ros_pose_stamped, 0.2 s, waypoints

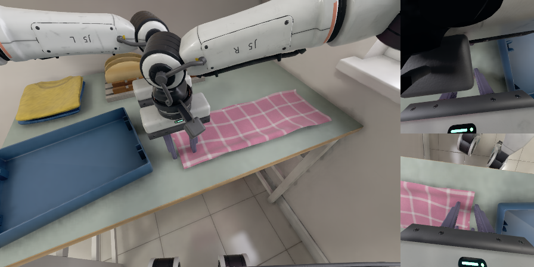R 403 32 14, 8 -2 -100, -31 95 -5, 43. L 489 65 14, 0 -5 -100, -31 95 -5, 44. Base. Head -2 50. Camera 146 -3 390, 64 -2 -77, -4 -100 0
right_pose: {position: {x: 0.4032, y: 0.0325, z: 0.0143}, orientation: {x: -0.160, y: 0.986, z: -0.018, w: 0.038}}
right_gripper: {position: 0.0434}
left_pose: {position: {x: 0.4887, y: 0.0650, z: 0.0136}, orientation: {x: 0.159, y: -0.987, z: 0.024, w: 0.002}}
left_gripper: {position: 0.0439}
base: {forward: 0.0000, left: 0.0000, turn_left: 0.000}
head: {pan: -0.038, tilt: 0.874}

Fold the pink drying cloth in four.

right_pose: {position: {x: 0.4057, y: 0.0236, z: 0.0133}, orientation: {x: -0.160, y: 0.986, z: -0.028, w: 0.040}}
right_gripper: {position: 0.0151}
left_pose: {position: {x: 0.4913, y: 0.0571, z: 0.0126}, orientation: {x: 0.159, y: -0.987, z: 0.033, w: 0.000}}
left_gripper: {position: 0.0149}
